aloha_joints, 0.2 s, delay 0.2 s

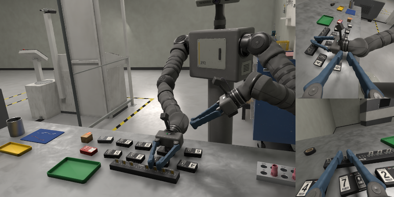R joints 59 -14 -85 41 -22 -40 -69, 764 223 42, 91 38 -17, 38 -92 0, 13. L joints 21 47 -9 111 -119 83 -57, 556 232 123, 43 -70 -57, -85 -52 0, 14. Camera 1209 731 475, -62 -73 -29, -74 67 -7
[0.371, 0.816, -0.159, 1.929, -2.081, 1.457, -0.994, 0.11, 1.035, -0.239, -1.479, 0.720, -0.383, -0.695, -1.211, 0.11]

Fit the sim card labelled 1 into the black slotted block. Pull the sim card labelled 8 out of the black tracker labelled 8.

[0.371, 0.816, -0.159, 1.929, -2.082, 1.457, -0.994, 0.11, 1.026, -0.184, -1.463, 0.851, -0.314, -0.764, -1.273, 0.23]
